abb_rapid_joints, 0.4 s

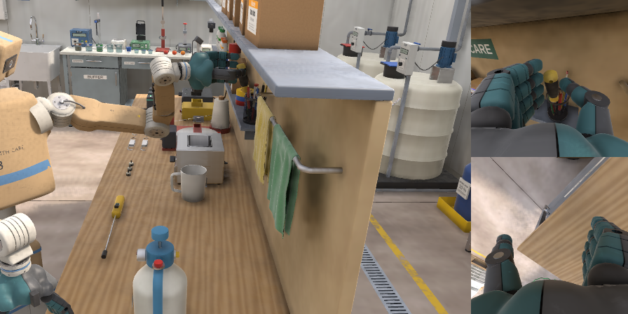R joints 57 16 62 -161 117 100, 663 -241 102, 0 0 -100, 0 100 0, 156, tips 0 -96 181, 43 93 184, 14 93 184, -14 93 184, -43 93 184. L joints 49 64 108 -14 -105 128, 535 641 590, 40 91 -2, 91 -40 -3, 33, tips 0 35 180, 43 -24 184, 14 -24 184, -14 -24 184, -43 -24 184. Torso joints 560. Camera 1513 -585 895, -57 73 -38, 77 63 6
T_ROB_R: MoveAbsJ [57.2,16.5,61.9,-161.2,116.8,99.6], vmax, fine, tool0;
T_ROB_R: g_MoveTo 156.4;
T_ROB_R: Set_thumb [0.0,-95.8,180.6];
T_ROB_R: Set_index [42.7,92.9,183.7];
T_ROB_R: Set_middle [14.2,92.9,183.7];
T_ROB_R: Set_ring [-14.2,92.9,183.7];
T_ROB_R: Set_little [-42.7,92.9,183.7];
T_ROB_L: MoveAbsJ [49.4,63.7,107.8,-14.5,-104.5,128.0], vmax, fine, tool0;
T_ROB_L: g_MoveTo 32.9;
T_ROB_L: Set_thumb [0.0,34.8,179.9];
T_ROB_L: Set_index [42.7,-23.9,183.9];
T_ROB_L: Set_middle [14.2,-23.9,183.9];
T_ROB_L: Set_ring [-14.2,-23.9,183.9];
T_ROB_L: Set_little [-42.7,-23.9,183.9];
Set_torso [560.2];

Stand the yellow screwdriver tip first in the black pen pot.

T_ROB_L: MoveAbsJ [49.4,56.8,117.9,-25.2,-109.7,121.0], vmax, fine, tool0;
T_ROB_L: g_MoveTo 83.6;
T_ROB_L: Set_thumb [0.0,58.1,180.4];
T_ROB_L: Set_index [42.7,-51.7,183.0];
T_ROB_L: Set_middle [14.2,-51.7,183.0];
T_ROB_L: Set_ring [-14.2,-51.7,183.0];
T_ROB_L: Set_little [-42.7,-51.7,183.0];
